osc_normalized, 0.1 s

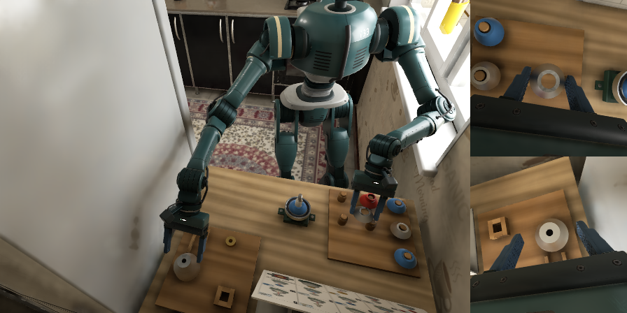R 660 -557 100, 58 -22 -79, -35 -94 0, 88. L 579 -19 88, 48 -21 -85, -42 -91 -1, 57. Base. Camera 987 -394 820, -68 0 -73, 6 100 -6

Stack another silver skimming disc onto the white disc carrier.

[0.000, 0.000, 0.000, 0.000, 0.000, 0.000, -0.60, -0.045, -0.120, 0.052, 0.003, 0.002, -0.106, 0.07, 0.000, 0.000, 0.000]
